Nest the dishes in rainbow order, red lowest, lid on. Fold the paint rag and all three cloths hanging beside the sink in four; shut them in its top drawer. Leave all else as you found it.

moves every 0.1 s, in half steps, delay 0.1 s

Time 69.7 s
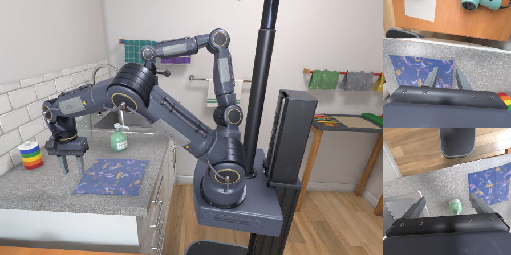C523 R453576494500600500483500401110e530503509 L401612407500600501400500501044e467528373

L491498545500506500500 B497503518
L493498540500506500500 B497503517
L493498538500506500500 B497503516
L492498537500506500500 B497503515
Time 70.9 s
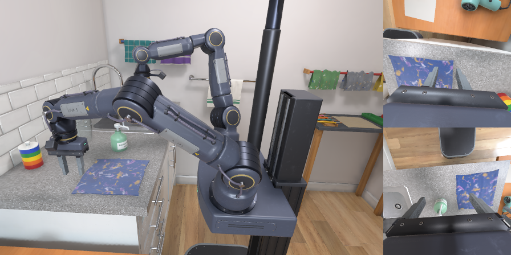C523 R449576478500600500496500400110e523503502 L401612406500600500400500501044e469535372

L498498516 B499501507
L499498512500504500500 B499501505
L499498510 B499501505
L499500510 B499501504
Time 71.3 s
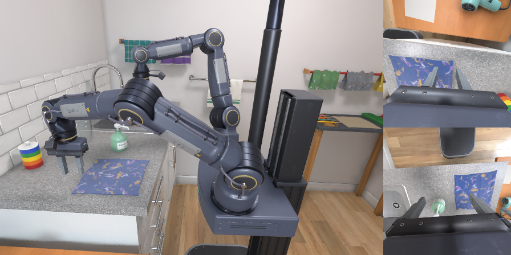C523 R449576476500600500498500400110e522503501 L401612406500600500400500501044e470536372

hold
L501498502 B500500501
hold
hold
R499500498500504500500
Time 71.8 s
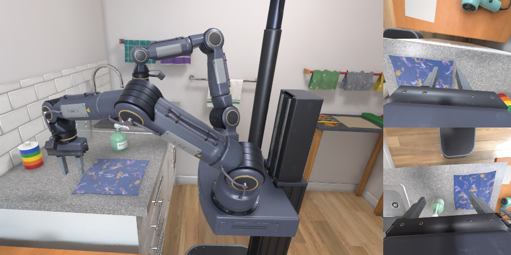C523 R449576475500600500499500400110e522503500 L401612406500600500400500500044e470536372

R495502496500508500495 L502500501
R489506495500514500500 L502502501
R484510491500522500489 L502504501
R477512487500528500500 L502504501
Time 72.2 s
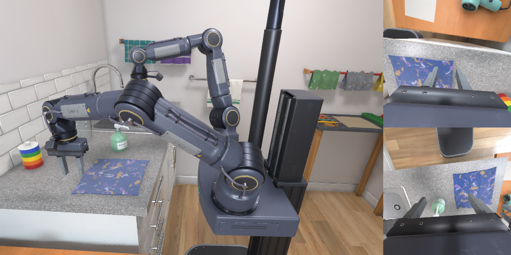C523 R447577474500600500493500400105e520503499 L401612406500600500400500500044e470537373

R473514486500532500494 L504504501
R470514487499534502500 L504504501
R470516487499536502494 L504506501
R471514485500536500500 L504508501
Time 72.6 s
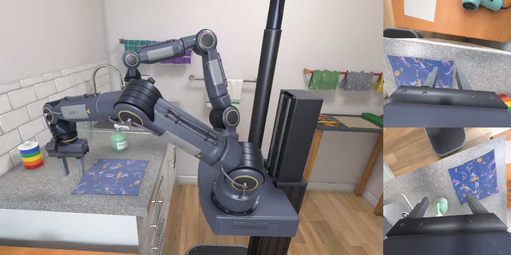C523 R440581471500600500467500406087e514504495 L401613406500600500400500500044e470537373

R471516485500536500495 L501508502
R469516485500536500500 L501508502
R468514487499536502494 L503510503
R470514487499536502500 L503512503
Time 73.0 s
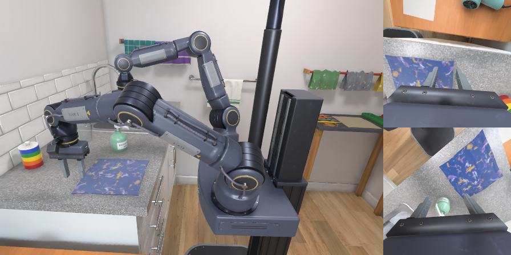C523 R433584468501600500443500418076e507506490 L401615407500600500400500501044e469538373

R470516487500536500494 L503512503
R471516485500534500500 L503512503
R470516487500534500494 L503512503
R471516485499534502500 L503512505
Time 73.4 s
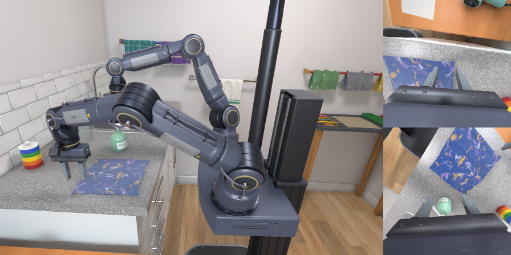C523 R426588465501600500423500436064e501509485 L401619408500600500400500501044e469538373

R470516487499536502494 L503514505
R470514487500536500500 L503514505
R469516485500536500494 L503514503500498500500
R468516487500536500500 L503514503
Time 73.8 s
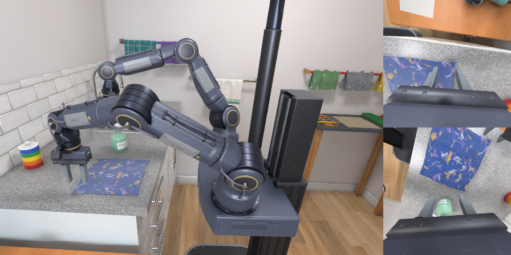C523 R419591462501600500409500458052e494513480 L401622409500600500400500500044e468540374

R470516487499534502495 L503512503
R470524489499534502500 L503510505
R468534489500532500496 L503510503
R469544493500528500500 L503510503
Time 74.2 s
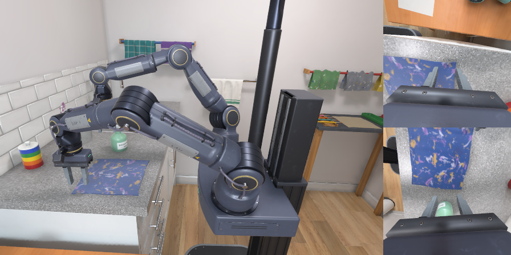C523 R412596460500600500401500483043e488518475 L401625409500600500400500500044e467541374

R472556496499522502500 L501508502
R475566501499516502500 L501506502
R476576504500510500500 L503506503498500501500
R479578507 L503506503
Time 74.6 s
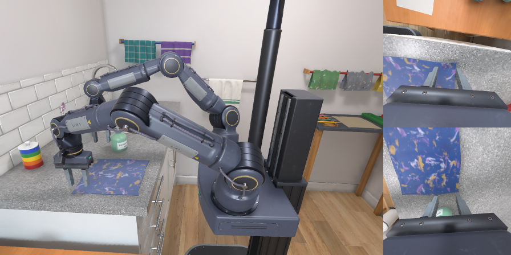C523 R406609459500600499400500499043e481525471 L401627410500600500400500500044e467541375

R483572508 L503504503500500500500
R488564507499500502500 L502502501
R490552506 L502502501
R495534503 L502502501
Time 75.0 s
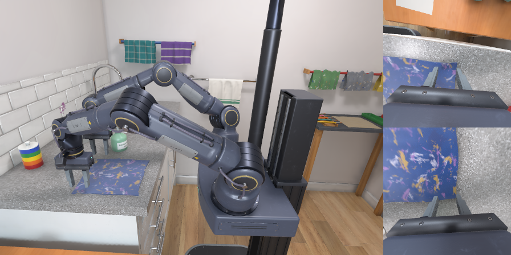C523 R402624460500600500400500500043e474533470 L401628410500600500400500499044e466542375

R497524503 L504502501
R499510502
hold
hold
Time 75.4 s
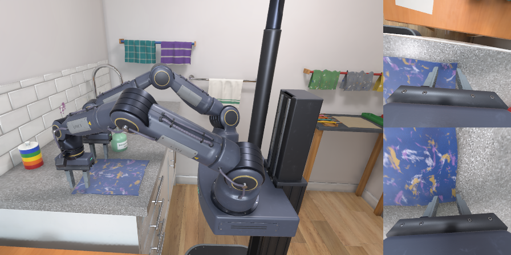C523 R401629461500600499400500499043e471536470 L402629410500600500400500500044e466542375

hold
hold
R502498499
L502500499
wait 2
R502498501
hold
R502502501 L502500501
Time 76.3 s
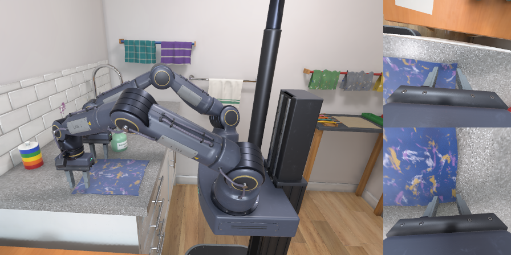C523 R401629461500600499400500499043e472536470 L402629410500600500400500500044e466542375

R502508501 L502508501
R504514501 L502514501
R503516503 L502518499
R503516503502500501500 L502516499
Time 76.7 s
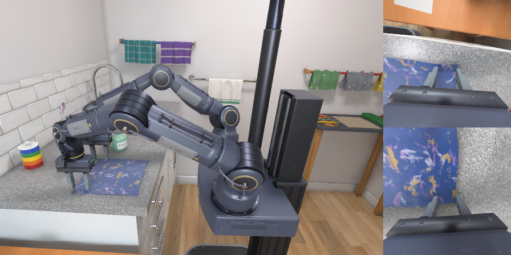C523 R401631461500600500400500499043e471537470 L402631410500600500400500500044e466543375

R502512501 L502512501
R502506499 L502508501
R502504501500500500497 L502506501500500500497
R502506501 L502506501
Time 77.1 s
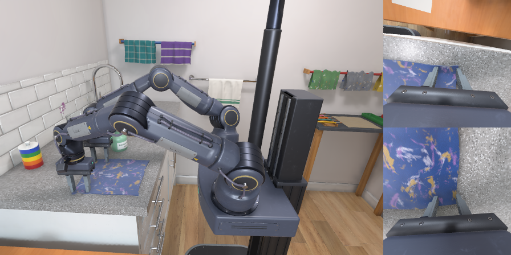C523 R401633461500600500400500499043e470538470 L402633410500600500400500499044e465544375

hold
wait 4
R502504501500500500497 L502504501500500500496
hold
hold
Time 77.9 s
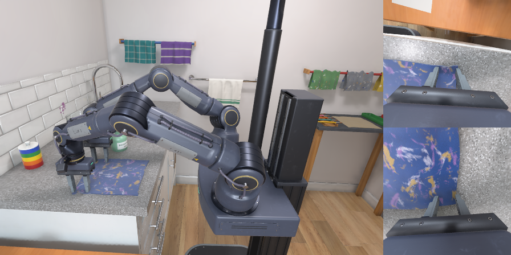C523 R401633461500600500400500499040e470539470 L401633410500600500400500499041e465545375

hold
hold
hold
R502504501499500502495 L502504501500500500495
hold
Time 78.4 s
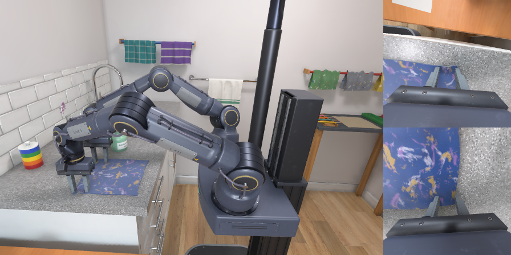C523 R401633461500600500400500499037e470539470 L401633410500600500400500499037e465545375

hold
hold
R504504501500500500496 L502504501499500502497
hold
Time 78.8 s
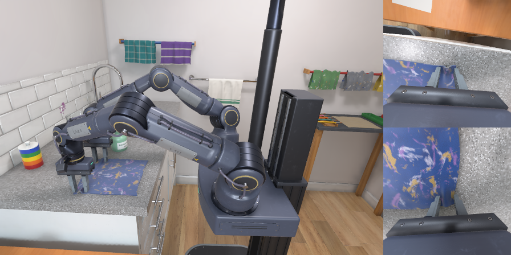C523 R401633461499600500400500499029e470538470 L401633410500600500400500499029e465545375

hold
hold
R502504501500500500496 L502504499500500500495
hold
hold
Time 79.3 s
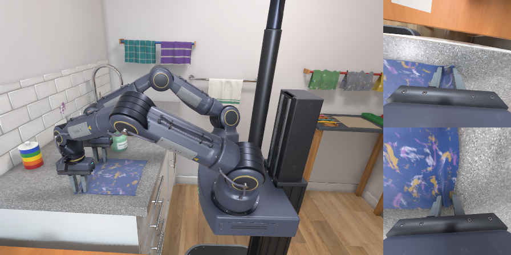C523 R401633461500600500400500499025e470538470 L401633410500600500400500499025e465544375

hold
R502504501500500500496 L502504501500500500496
hold
hold
hold
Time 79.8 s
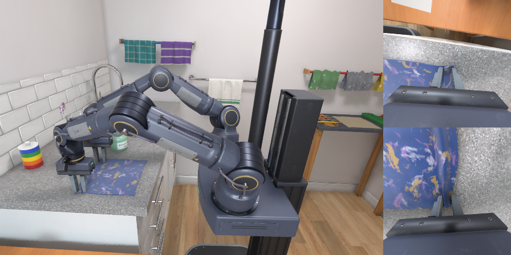C523 R401633461500600500400500499021e470538470 L401633410500600500400500499021e465544375

R502504501500500500496 L502504499500500500496
hold
hold
hold
R502504501500502500495 L502504501500500500495
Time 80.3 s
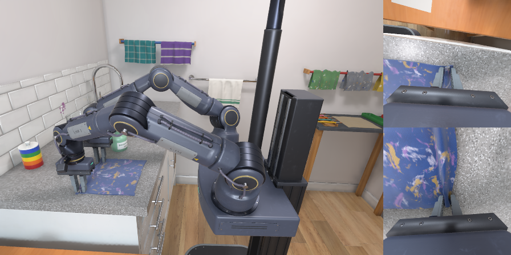C523 R401633461500600500400500499017e470538470 L401633410500600500400500499017e465544375

hold
R504504501500500500500
hold
R502504501500500500497 L502504499500500500497
R502504501500500500497 L502504499500500500497
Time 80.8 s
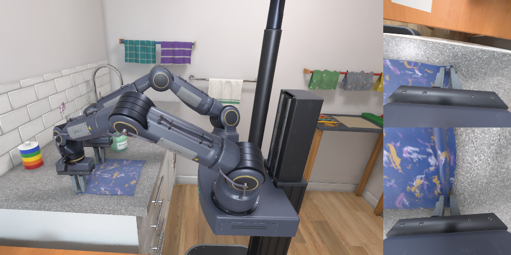C523 R401633461500600500400500500013e470538470 L401633410500600500400500499013e465544375

hold
hold
R502504501500500500497 L502504501498502499497
hold
L504504501500500500500
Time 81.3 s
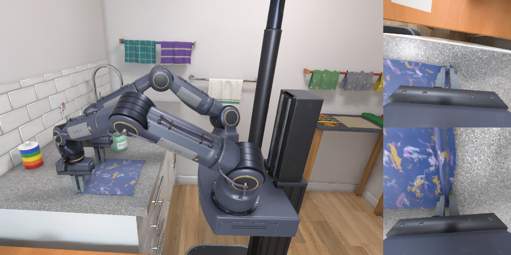C523 R401633461500600500400500500009e470538470 L401633410500600500400500500009e465545375

hold
R502504501500500500497 L502504499500500500497
hold
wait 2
R504494501501500504500 L504496499499500504500
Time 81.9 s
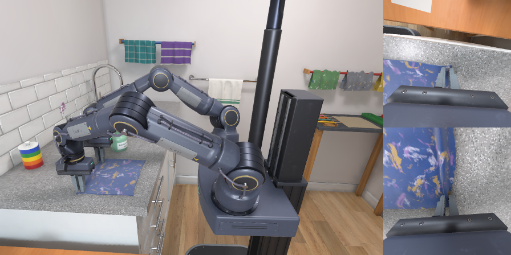C523 R401633461500600500400500500008e470539470 L401633410500600500400500500008e465544375

R506486502500500508500 L506486500500500508500
R510474501501500513500 L513474499501500513500
R516464501499500516500 L515464500499500516500
R521462500499500516500 L520462502499500516500
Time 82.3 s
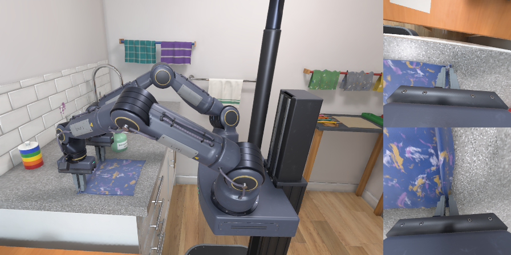C523 R402631461495600500400495500008e473534470 L402631410495600500400495500007e468540374

R525466501500500515500 L523466500500500515500
R527472499500500515500 L527470499500500515500
R529474500500500515500 L529474500500500515500
R533476501501500513500 L533476501501500513500
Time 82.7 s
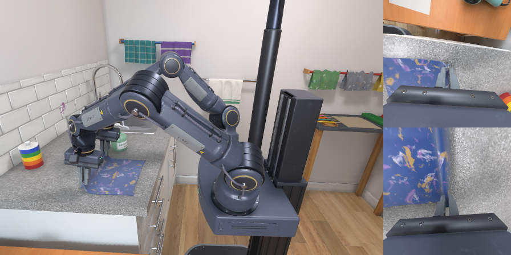C523 R406624461483599500401483500008e482524471 L407624410483599500401483500007e475530372

R533478501501500513500 L535478502501500513500
R535482500501500513500 L535482500501500513500
R537484500501500513500 L537486500501500513500
R537488500501500513500 L537488500499500512500
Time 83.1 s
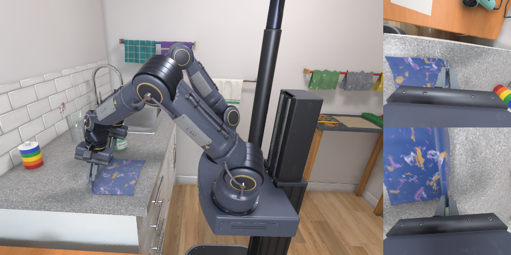C523 R412620461475597500403475500008e491516471 L413620410475597500403475500007e483522370

R539492501501500513500 L538490498499500512500
R540496499501500513500 L539494501501500513500
R539496501501500513500 L540498499501500513500
R539500501501500513500 L539500501499500512500
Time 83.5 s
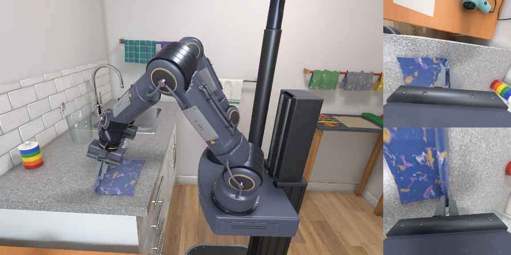C523 R421618461464593500407464500007e500510471 L422617410465594500406465499007e491515371

R539504501501500513500 L539502501499500512500
R537508500501500513500 L537508500500500515500
R535510500500500515500 L535512500500500515500
R535516500500500515500 L535514500500500515500
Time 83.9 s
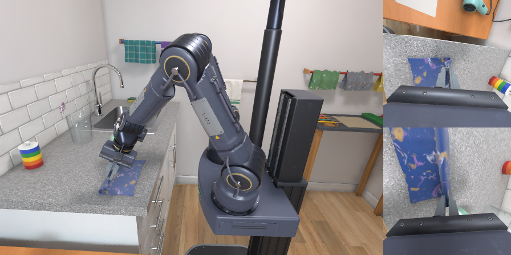C523 R429618461455590500410455499007e507507468 L429618410456590499410456500007e497511374

R533518501501500513500 L532516499500500515500e514490531
R525516501501500511500 L525516499499500512500
R516512501500502508500 L518512501500500508500
R510508501 L510506501
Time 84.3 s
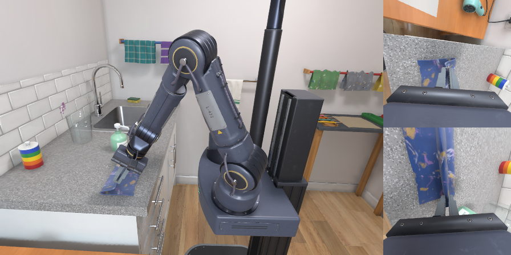C523 R435622461447585500415447499007e510507462 L436622410447585499415447500006e501508380

R506502502501500502500
L502500501
hold
hold
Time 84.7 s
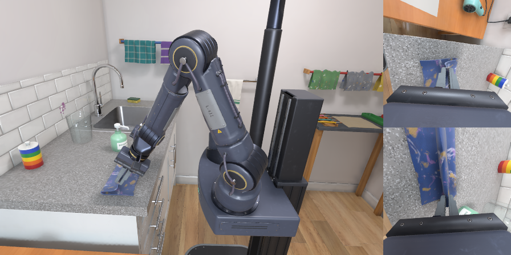C523 R436623461445583500417445500007e510508460 L437623410445584500416445500006e501508382

R504504499499500502500 L504504499499500504500
R509508498499500504500 L509508498
R513512499499500504500 L511512499501500504500
R512516501 L512516501
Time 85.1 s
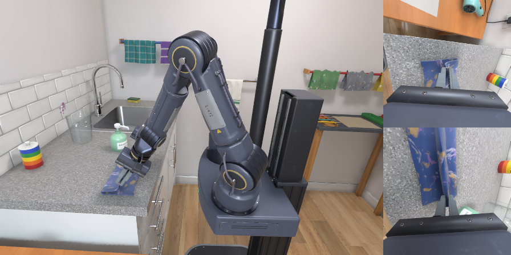C523 R437624461444583500417444500007e510508458 L438624410444583499417444500006e500509383

R510518501 L510518501
R506518500 L508518500e487508511
R506518502 L506516500e487508511
R504514501499500502519 L504514501499500502519e488508507
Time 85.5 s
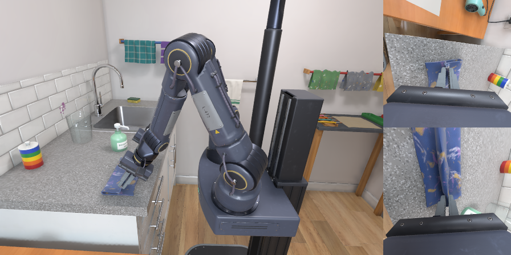C523 R439628461443582500418443500007e508510456 L439628410443582500418443500006e498510384

R504508501 L502508501
L502502499500500500500
hold
L502498501
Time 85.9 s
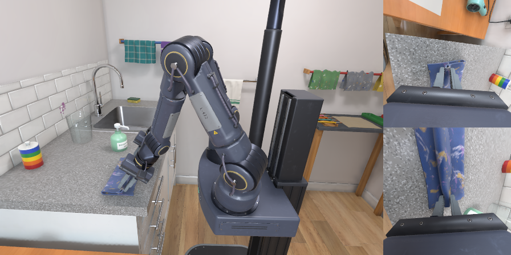C523 R439630461442582500418442500022e506511455 L440630410443582499418443500021e496511385

hold
hold
hold
R508494500 L508496500
R515490500 L515490500
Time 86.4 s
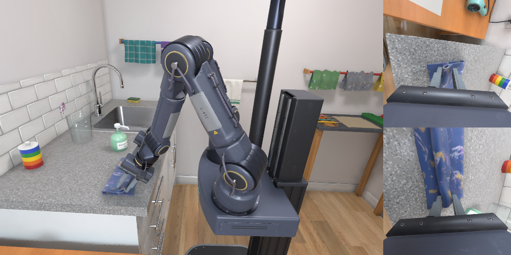C523 R439630461442582500418442500026e506511455 L440630410443582499418443500025e496511385

R519488499 L521486500
R521486500 L523486500
R523484500 L523484500
R523484500 L521484500
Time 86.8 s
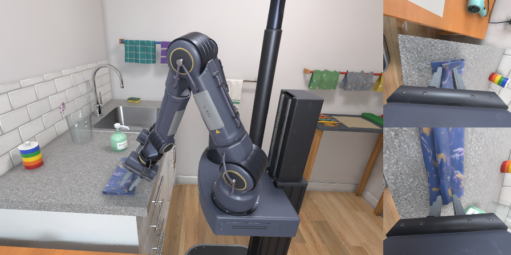C523 R443627461442582500418442500026e510509456 L444627410443582500418443500025e499509384

R521482500 L519484499
R519478499 L518480501
R518472501 L518470501
R516462501 L518462501
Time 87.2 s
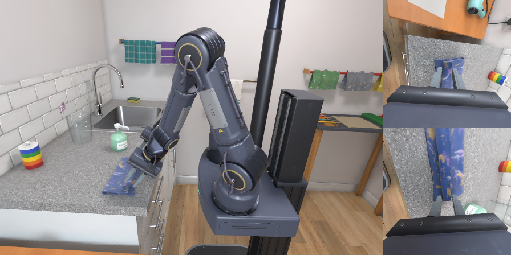C523 R447623461442582500418442500026e516506457 L447623410443582499418443500025e504507382

R515456500 L515456500
R515456500 L515456500
R510466501 L510466501
R508476500 L508476500
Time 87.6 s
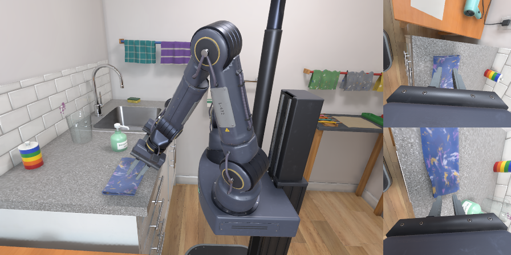C523 R450615461442582499418442500026e527503461 L450614410443582500418443500025e513503376

R504488501
L502496501
hold
L502498501
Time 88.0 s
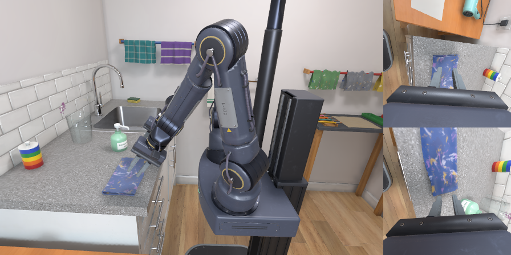C523 R450612461442582500418442500026e531502462 L451612410443582499418443500025e516503374

hold
R506496508 L501498502502496499500
R510490515 L500498506502492499505
R515484529 L499498512503486497500
R520478541 L499498518506482493509
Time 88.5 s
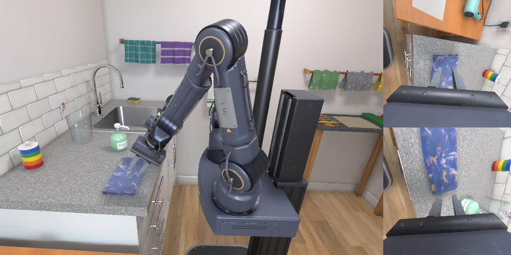C523 R451612463442582500418442500026e532501464 L450612411443582499418443497025e515503374

R526472553502500501500 L496498522509476492500
R530468563 L493498523509470492513
R531468561 L496498522509472492500
R528472556 L496498520507476491500
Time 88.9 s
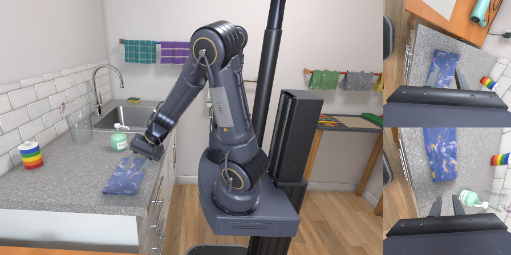C523 R456606473442582500418442500026e541499476 L449612415449586494417449479038e512504378

R526472553500500500503 L498498516506480493505
R528472554 L498498516508480494500
R528474554e556510516 L499498518508480494500
R527474551502502501500e549508481 L498498516506480493500
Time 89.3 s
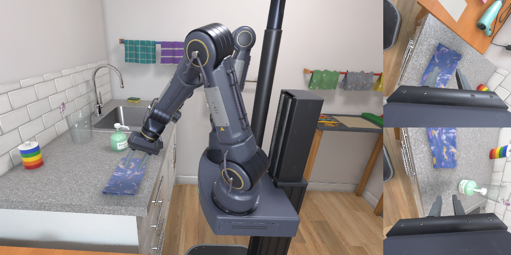C523 R461600485442582499418442500026e554500488 L448612419455589491419455463043e509505381

R519480535e530504461 L499498510504486495500
R509488513e508500457
Re494498457
Re489498457
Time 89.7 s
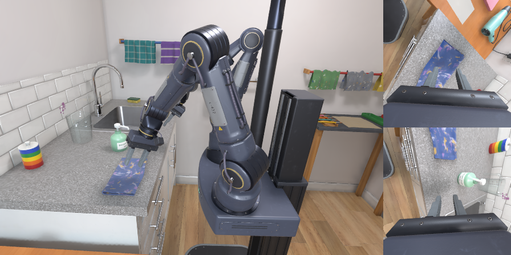C523 R465597493442582500418442500029e560501483 L448612422459591489422459453043e507505383

Re487500457
Re486500454
Re485502450
Re482504447
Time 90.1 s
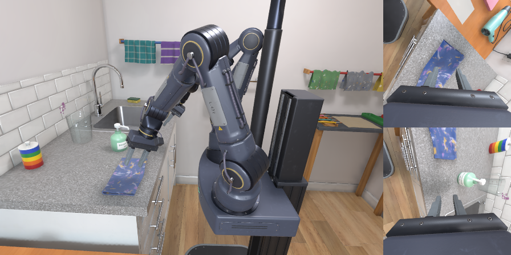C523 R465597493442582500418442500029e558501473 L448612422459591489422459454043e507505383

Re479508442
Re474510438
R502500499e470514431
Re463520427
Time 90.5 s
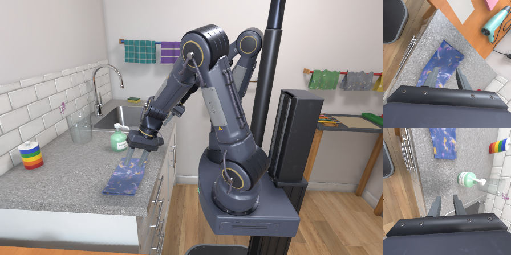C523 R465597493442582500418442500029e553502461 L448612422459591489422459454043e507505383

Re455528418
R505496504500500500503e452532422 L502500501502498501504
R518484530e464518459 L499500510505488497500
R532468561500500500509e484498506 L496498522507476491508
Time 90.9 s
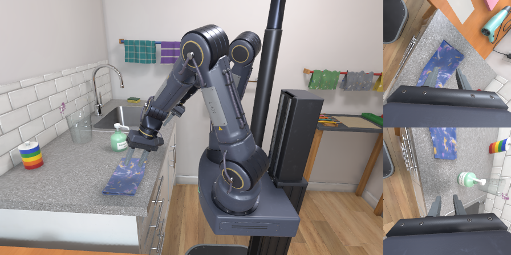C523 R465597493442582500418442500029e544508444 L448612422459591489422459453043e507505383

R541462574e492488527 L496498530509468490500
R542464572500500500509e492488529 L495500532511466491503
R536470558e492488527 L495502532511466491500
R528476547e492492523 L495504534509466490500
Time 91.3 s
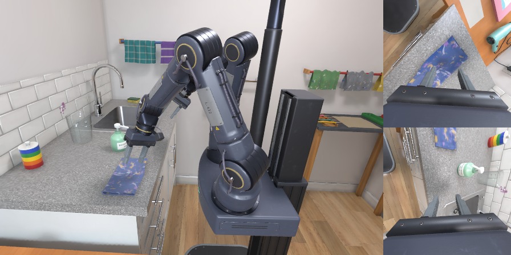C523 R471590505442582500418442500042e542507446 L446612426466593487430466438054e503507387

R520482533e486498513 L493506538510468488500
R515488521e477502502 L493508540512468489500
R507494510e480502496 L490512541511468491500
R503498503500500500503 L490514541511468491500
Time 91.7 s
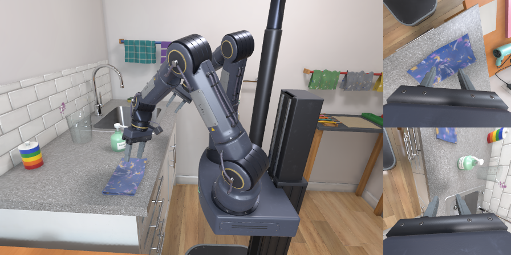C523 R476586514442582500418442500042e539506449 L444613435479597488448478418054e497511393

L490514543511468491500
L489516545511468491500
L489516547511468491500
L491516547511466491500
